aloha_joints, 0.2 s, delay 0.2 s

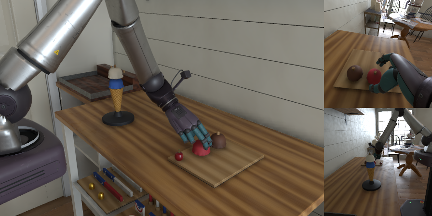R joints 19 45 19 105 97 -56 -1, 549 -175 58, 44 -16 -88, -35 -94 0, 71, tips 15 4 124, 24 89 125, 7 89 125, -10 41 66, -22 40 59. Torso joints 684. Camera -143 -670 493, 68 64 -36, 69 -73 -1
[0.333, 0.791, 0.330, 1.832, 1.687, -0.974, -0.012, 0.73, 0.015, 0.004, 0.124, 0.024, 0.089, 0.125, 0.007, 0.089, 0.125, -0.010, 0.041, 0.066, -0.022, 0.040, 0.059, 0.684]

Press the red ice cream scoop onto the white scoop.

[0.331, 0.860, 0.324, 1.803, 1.637, -0.968, 0.039, 0.74, 0.015, 0.004, 0.124, 0.024, 0.090, 0.126, 0.007, 0.089, 0.125, -0.010, 0.041, 0.066, -0.022, 0.040, 0.059, 0.683]
